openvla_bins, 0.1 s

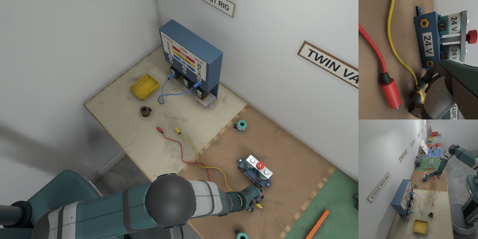R 310 340 871, 52 69 50, 65 -70 28, 2, tips 17 35 105, 19 60 106, 7 44 70. Camera 1803, -8 -44 -89

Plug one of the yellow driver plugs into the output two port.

128 128 127 128 128 128 0 128 128 128 129 127 127 128 128 127
